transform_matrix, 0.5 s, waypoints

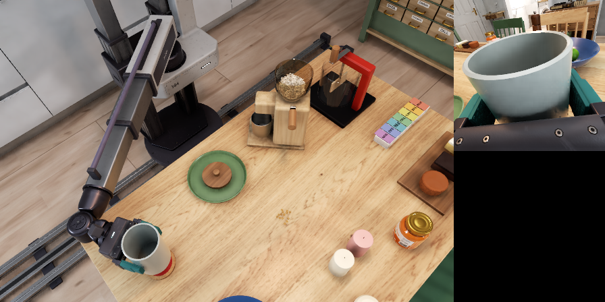R 699 -488 135, 87 50 -2, 50 -87 0, 90. Camera 1071 -463 954, -46 31 -83, 65 75 -8
matrix: 0.016 0.499 0.866 0.699 0.010 -0.866 0.499 -0.488 1.000 0.001 -0.018 0.135; gripper: 0.090

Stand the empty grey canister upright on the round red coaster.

matrix: 0.000 0.499 0.866 0.699 0.001 -0.866 0.499 -0.487 1.000 0.001 0.000 0.083; gripper: 0.080
